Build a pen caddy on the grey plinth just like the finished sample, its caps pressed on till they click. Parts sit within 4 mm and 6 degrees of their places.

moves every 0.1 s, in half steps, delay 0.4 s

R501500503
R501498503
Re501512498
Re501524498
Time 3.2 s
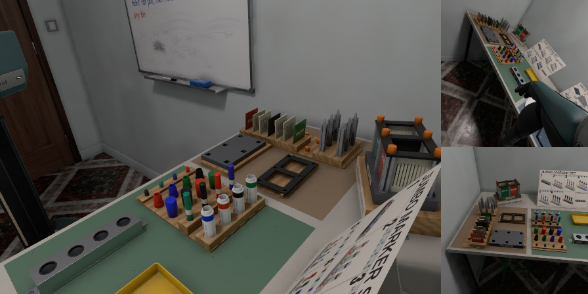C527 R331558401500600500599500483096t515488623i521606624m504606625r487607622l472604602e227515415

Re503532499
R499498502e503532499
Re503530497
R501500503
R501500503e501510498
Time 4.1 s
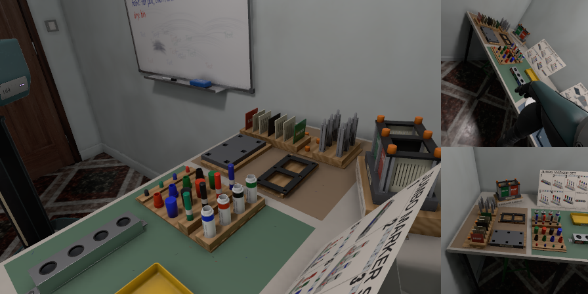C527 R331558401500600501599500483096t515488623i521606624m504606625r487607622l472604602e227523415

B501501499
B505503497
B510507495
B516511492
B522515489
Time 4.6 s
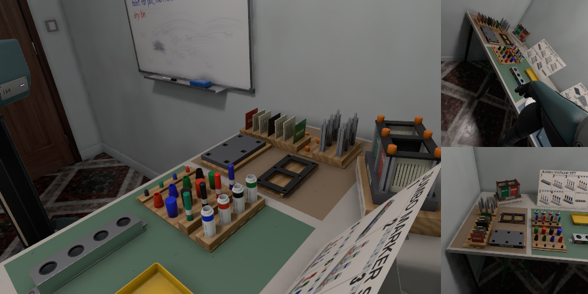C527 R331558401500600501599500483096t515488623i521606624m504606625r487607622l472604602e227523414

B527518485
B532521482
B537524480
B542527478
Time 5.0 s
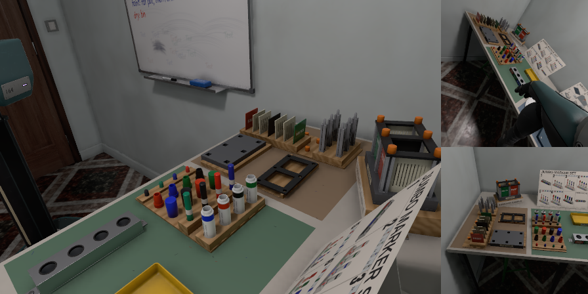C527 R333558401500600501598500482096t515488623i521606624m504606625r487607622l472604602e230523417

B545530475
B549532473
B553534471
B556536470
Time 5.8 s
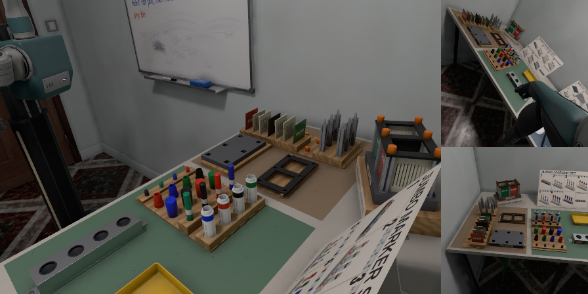C527 R354558409500600501595500470096t515488623i521606624m504606625r487607622l472604602e253523437

B565541465
B565541464
B565542465
B564541465
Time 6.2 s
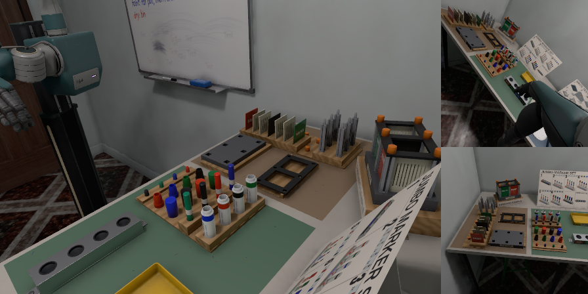C527 R370558413500600501592500461096t515488623i521606624m504606625r487607622l472604602e272523450

B563540466
B561539467
B559538468
B556537470
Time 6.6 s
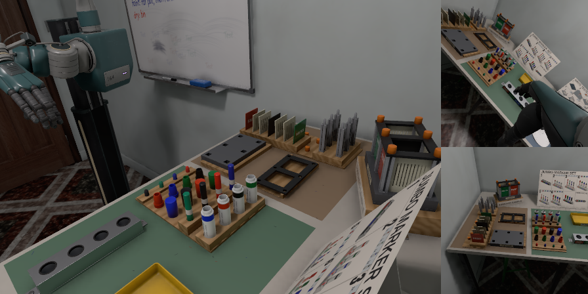C527 R388558414500600501587500451096t515488623i521606624m504606625r487607622l472604602e294523462

B553534471
B550532473
B546529475
B541527477
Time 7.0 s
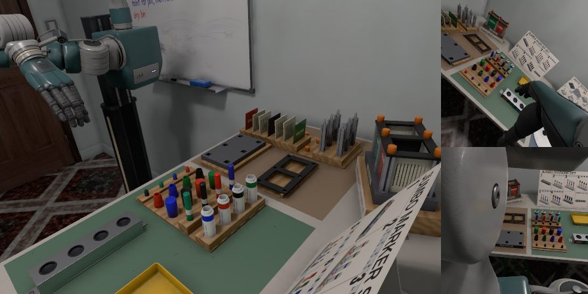C527 R405558415500600501582500443096t515488623i521606624m504606625r487607622l472604602e316523471

B536524480
B532522483
B527518486
B521515488
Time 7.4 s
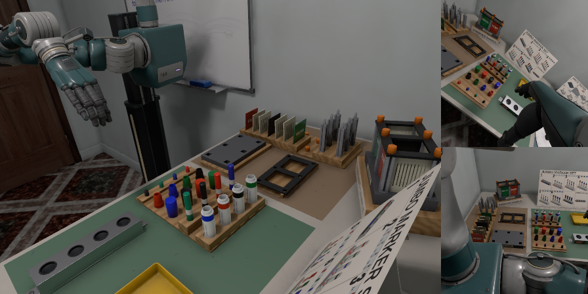C527 R419558414500600501578501437096t515488623i521606624m504606625r487607622l472604602e334523477

B515511491
B510507494
hold
hold
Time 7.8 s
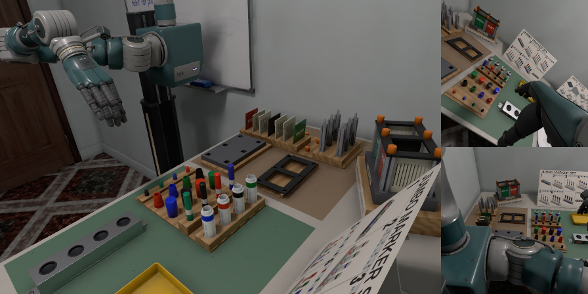C527 R428558413500600501574501433096t515488623i521606624m504606625r487607622l472604602e347523480

hold
hold
hold
hold
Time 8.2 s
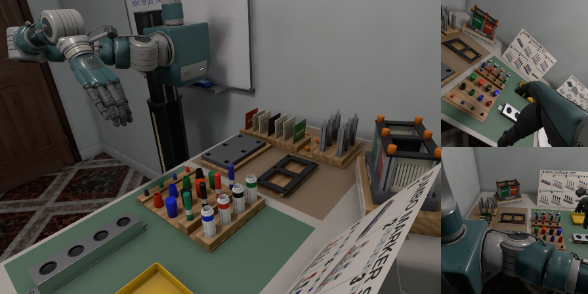C527 R431558412500600501573501432096t515488623i521606624m504606625r487607622l472604602e351523481

hold
hold
hold
Ri498500500m500487500r500495501
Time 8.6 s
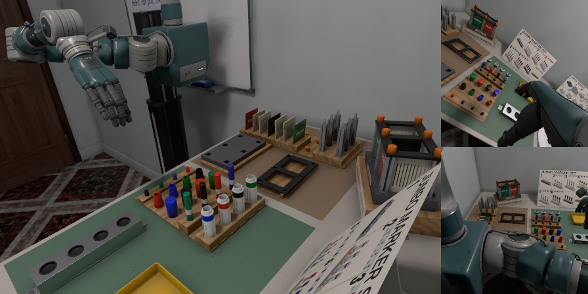C527 R430558412500600501573500432096t515488623i521606624m504606625r487607622l472604602e351523481

Ri496500500m500461491r500472499l501485506
Ri495500500m501444468r501440477l505454502
Rm502455454r502443452l507438477
Ri498500500m502479461r505469448l506455454
Rm501495481r502494470l504484459
Rr500500493
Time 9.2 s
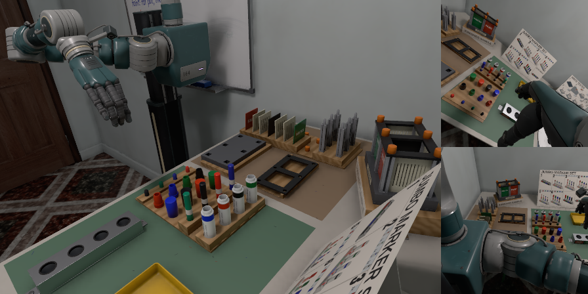C527 R431558412500600501573500432093t515488623i519605624m504588624r487596623l472600604e351523481

Rm500500498r500500498l501500497
R506490502t500504501i500496501m500500499r500500498l501500498
R517470506t500510502i500490502
R541462511t500512501i500489501
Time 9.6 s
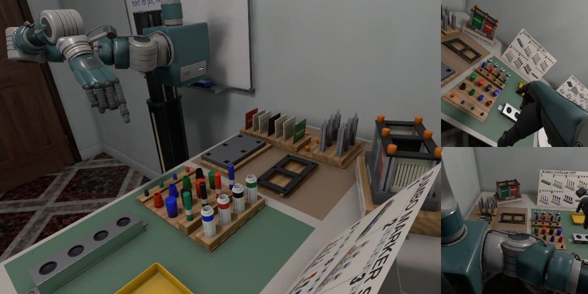C527 R431558412500600501573500432071t515488623i515605624m506544576r490540569l478538566e351523481

R577476518t500513500i500487500
R603496521t500510500i500489500
R615508524t500511500i500488500
R614510526t500512500i500488500
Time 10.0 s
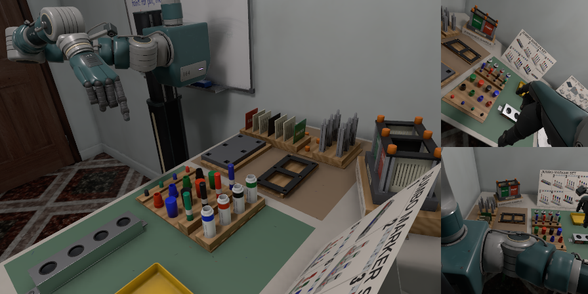C527 R432556413500600501573500432064t515492624i515600625m506543574r490540567l479539561e352523480

R614510526t500511500i500488500
R612510525498500499500t500510500i500488500
R614512526t500509500i500495500e624606386
R614510526t500508500i500495500e640596405
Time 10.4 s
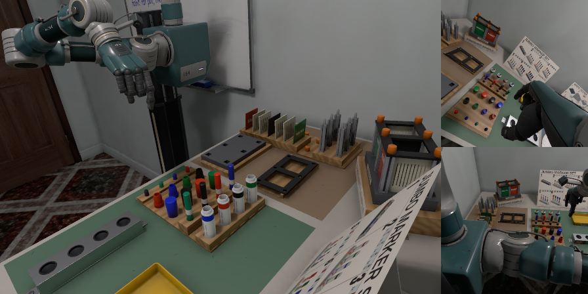C527 R450554417500600501573501432041t515507625i515584626m506543574r490540566l479539560e359525465

R615508528t500506498i500491498m500500499r500500499l500500499e645572426
R615510530t500500499i500499500m500501500r499500500e637550447
R613510529t500505499i500496499m500501500
R611510529t501517496i502485495m500500498r500501498l500501498
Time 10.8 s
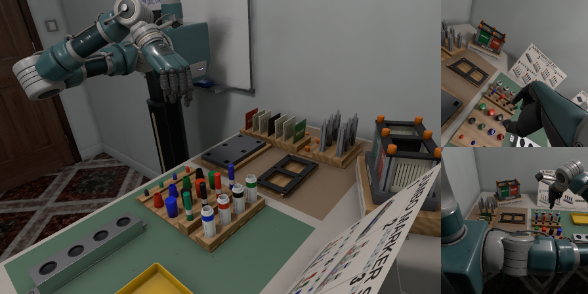C527 R473556421500600501573501432021t515521625i516570626m506543574r490540566l479539560e380543441

R612510527499500497500t500500501i500501501m500500501r501500500l501500500
R612510527t500495502i499506502r500500501l500500501
R612510527r500500501
R612510527i499503500
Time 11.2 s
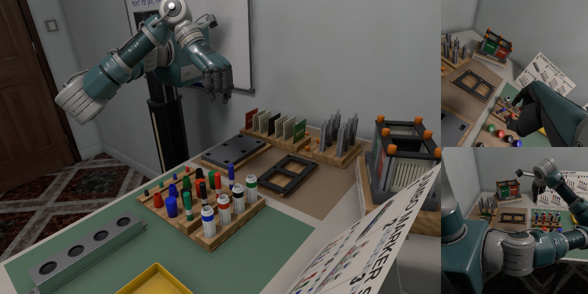C527 R497559427499600501573501432014t515526624i516566625m506544574r490540566l479539559e411554429

R612510527
R612510527
R612510527
R612510527
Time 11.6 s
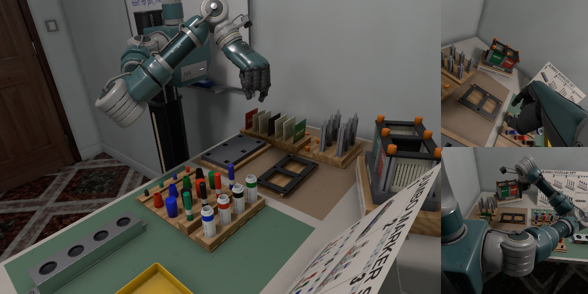C527 R520561432500600500573501432012t515527625i515566625m506544575r490540566l478539560e435557427

R612510527
R610510526e584482538
R612510527
R610512526
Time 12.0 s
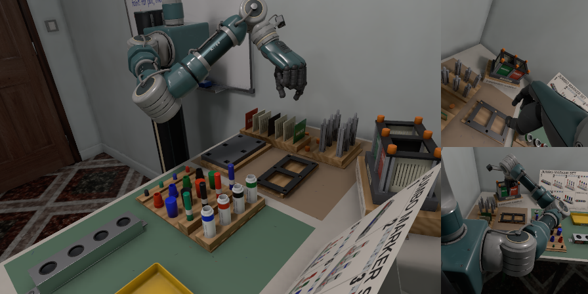C527 R540563436499600500573501432014t515526625i515567625m506544575r490540566l478539560e457556432

R608516525
R590524521
R553538513
R518542504
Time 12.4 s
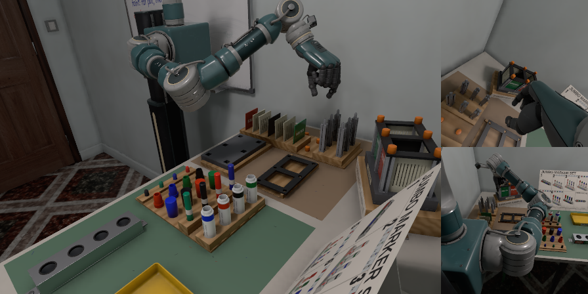C527 R566566442499600500573501432014t515526625i515567625m506544575r490540566l478539560e475552440

R501526498
R498508499
hold
hold
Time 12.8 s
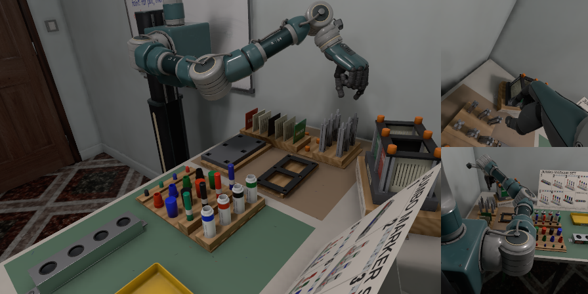C527 R584571447499600500573501432014t515526625i515567625m506544575r490540566l478539560e488551450

hold
hold
R499498504
R498498506
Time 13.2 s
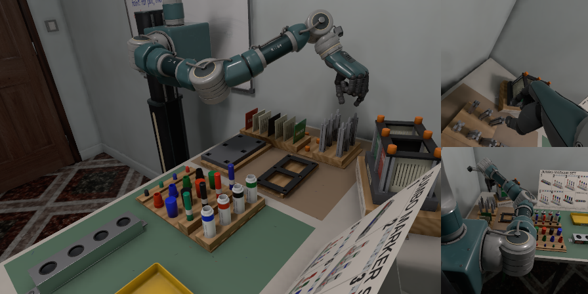C527 R584575446500600500573500432014t515526625i515567625m506544575r490540566l478539560e488553450

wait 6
R492520499
R485542494
R483558489
R486556493e480530490
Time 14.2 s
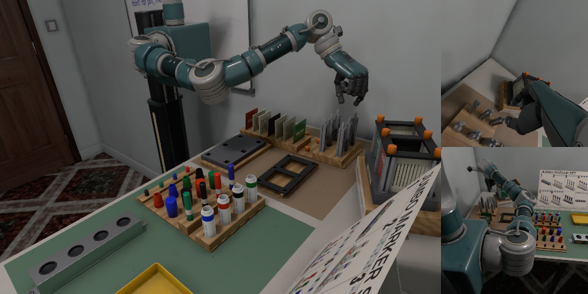C527 R584575446500600500573500432014t515526625i515567625m506544575r490540566l478539560e488553450

R491556496500502500500e485524494
R495552502
R499546502
R499542502
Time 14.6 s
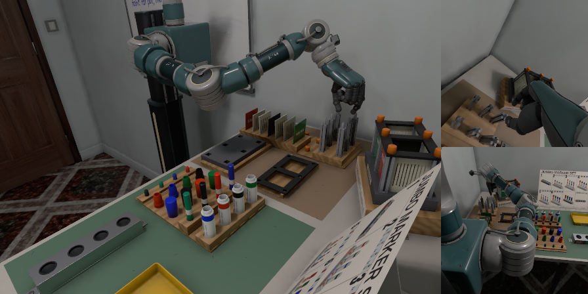C527 R582582445500600500573500432014t515526625i515567625m506544575r490540566l478539560e485558449

R499524502
hold
hold
hold
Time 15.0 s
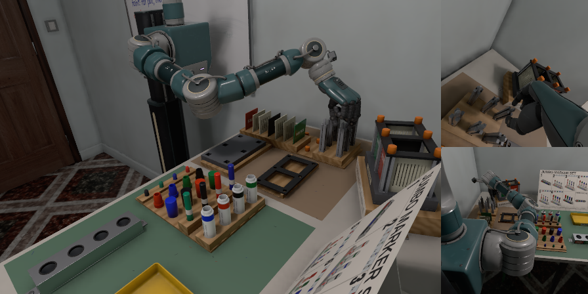C527 R580593444500600500573500431014t515526625i515567625m506544575r490540566l478539560e482563448

hold
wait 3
Rt500507499i500496500
hold
Ri500496500
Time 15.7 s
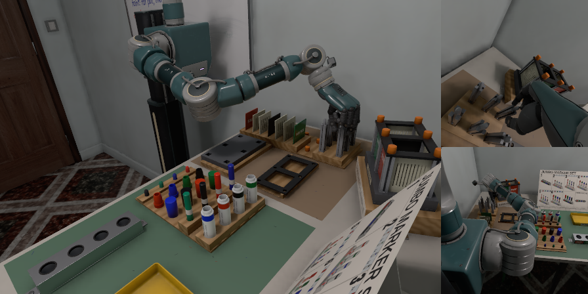C527 R580596444500600500573500431014t515526625i515567625m506544575r490540566l478539560e481565448

Rt500503500i501496500
Rt500502500i501496500
Rt499500500i500497500
Rt500502499i500497499m500500499l501500499
Rt501507498i501493498m500500497r500500497l501500497
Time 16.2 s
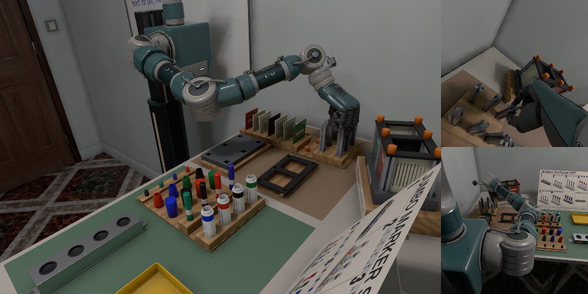C527 R580596444500600500573500431005t515533624i515563625m506544575r490540566l478539560e481565448

R501492503i501494498
R501476503t501508498i501494498m500500497r500500497l501500497
R499458504m500500497r500500497l500500497
R499448504m500500497r500500497
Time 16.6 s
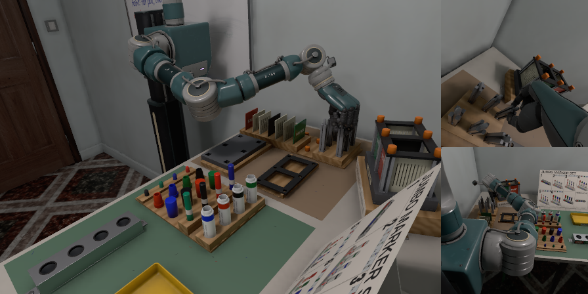C527 R580596444500600500573500431005t515532624i516561626m506544575r490540566l479539560e481565448

R499434504i501493498m500500497r500500497l500500498
R499414502m500500497r500500497l501501498
R497396503
R494390504499500502500m500500497r500501498l500501498e517430500
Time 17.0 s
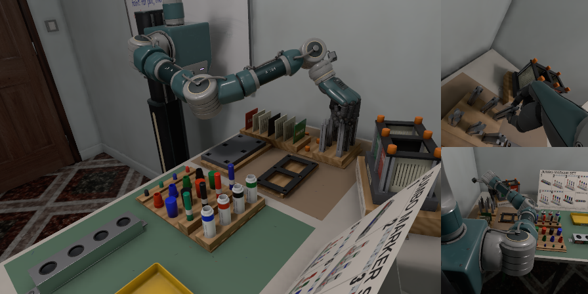C527 R580590444500600500573500431003t516534624i516560625m506544570r490540561l479539555e482563448

R474400505499500504500e503440493
R441422504499500508500m500500497r499501499e481456478
R413452504500500511500e453472461
R396478504500500513500e438480453
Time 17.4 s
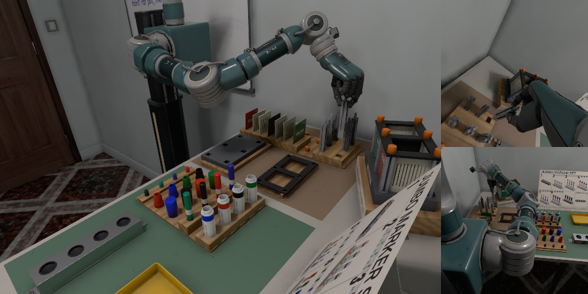C527 R580572444500600500573500431003t516534624i516560625m506544567r491540558l479540553e484555448

R389496506499500515500r500502499l500501500e433496456
R388502507498500516500
R390502508498500516500
R391502506498500516500
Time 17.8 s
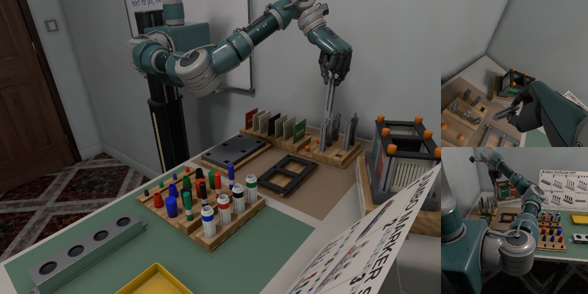C527 R567558444495600499573503431003t516534624i516560625m507544564r490541557l479541552e481545443

R391502506499498515500
R389502506501498515500
R388502507500500517500
R388502507500502517500
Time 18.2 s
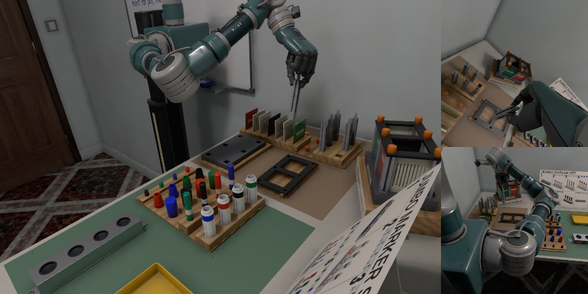C527 R544558445485599498572509431003t516534624i516560625m507544564r490543556l478542552e467545435

R393512507499500515500
R400532505500500513500
R423560505500500511500
R456586505501500509500
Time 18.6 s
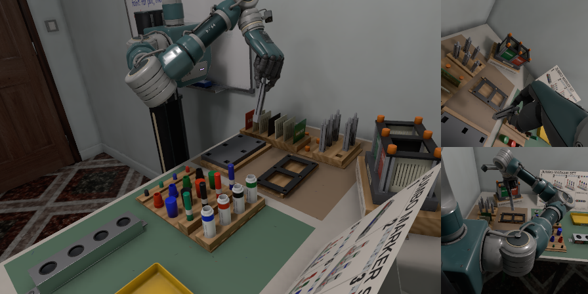C527 R521558445476597497571515432003t516534624i516560625m507544564r490543556l478542552e453545429

R483600504
R497600503e454462498
R501584503
R497558501
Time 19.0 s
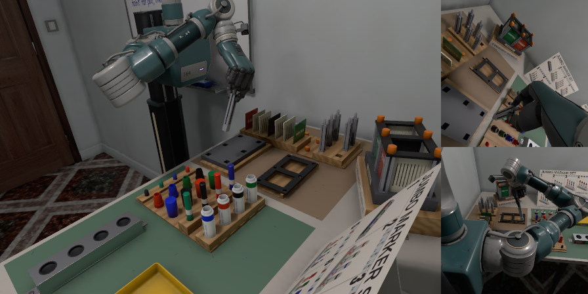C527 R502566446468595496570520431003t516534624i516560625m507544564r490543556l478542552e435543426

R499538504
Re487454501
hold
Re489446500
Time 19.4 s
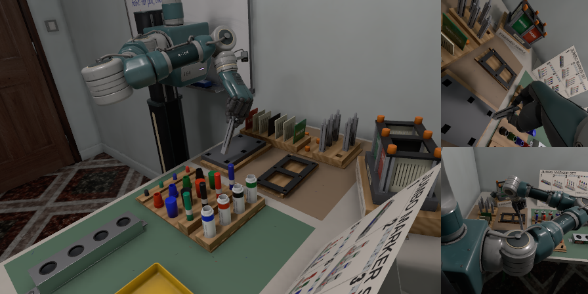C527 R502585446467594496569522431003t516534624i516560625m507544564r490543556l478542552e428542425

hold
R499496502
hold
hold
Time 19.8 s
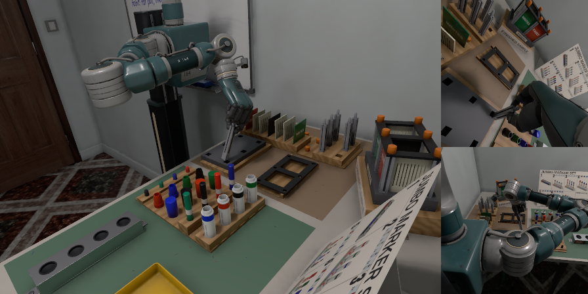C527 R502588446467594496570522431003t516534624i516560625m507544564r490543556l478542552e427543426

hold
hold
hold
R501502503500502500500
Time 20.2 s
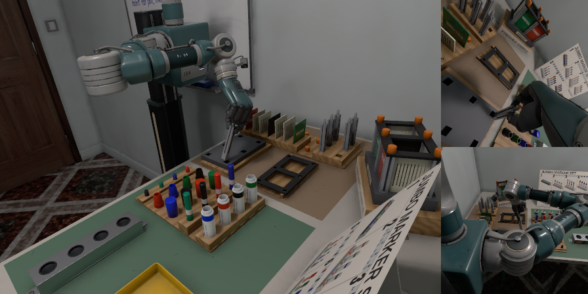C527 R502588446467594496569521431003t516534624i516560625m507544564r490543556l478542552e427537426

R502506501498504499500
R504506501498506499500
R503506503500506500500
R501506503500504500500
R501508503
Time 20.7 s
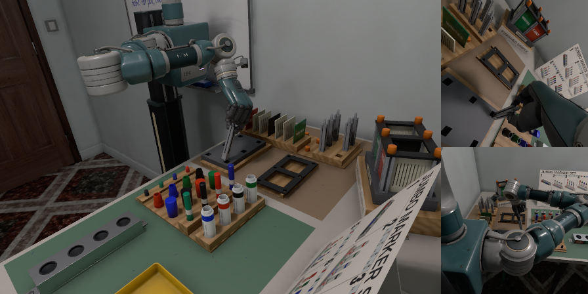C527 R502588446467594496569521431003t516534624i516560625m507544564r490543556l478542552e427537426

hold
R505502504
R507500503
R507500503
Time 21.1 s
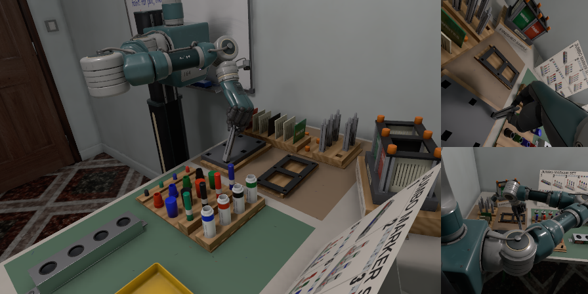C527 R502590445467594497567521428003t516534624i516560625m507544564r490543556l478542552e428537426

R507500503
hold
R497502503500500494500
R489500502499500487500
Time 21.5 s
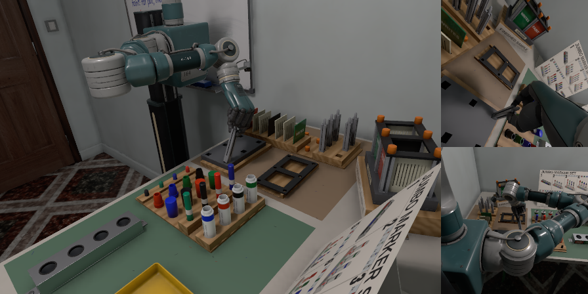C527 R503591445467594497567521428003t516534624i516560625m507544564r490543556l478542552e429538425

R478500502499500480500
R473498503500500477500
R471500502501500475500
R471500502501500475500t502507498i500494498
